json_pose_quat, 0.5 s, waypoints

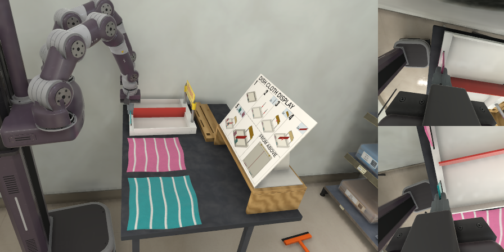R 367 127 97, 3 22 -98, 99 -17 -1, 3. L 394 298 95, -1 -13 -99, 99 -16 1, 3. Base. Camera 164 -1082 767, 35 78 -52, 93 -35 9
{"right": {"position": [0.367, 0.127, 0.097], "rotation": [0.073, -0.759, -0.641, -0.082], "gripper": 0.003}, "left": {"position": [0.394, 0.298, 0.095], "rotation": [0.047, 0.760, 0.646, -0.048], "gripper": 0.003}, "base": [0.000, 0.000, 0.000]}

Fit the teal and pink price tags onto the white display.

{"right": {"position": [0.369, 0.129, 0.085], "rotation": [0.073, -0.759, -0.641, -0.086], "gripper": 0.000}, "left": {"position": [0.396, 0.296, 0.083], "rotation": [0.047, 0.760, 0.646, -0.053], "gripper": 0.000}}
